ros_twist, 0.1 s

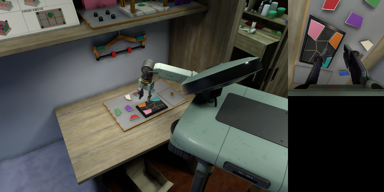R 613 -267 83, 13 -4 -99, 99 0 13, 46. Base. Camera 41 593 943, 43 -64 -63, -84 -54 -2

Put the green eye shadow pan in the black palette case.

twist: {linear: {x: 0.128, y: 0.235, z: -0.007}, angular: {x: -0.46, y: -0.35, z: 1.39}}
gripper: {position: 0.046}
cmd_vel: {linear: {x: 0.000, y: 0.000}, angular: {z: 0.00}}
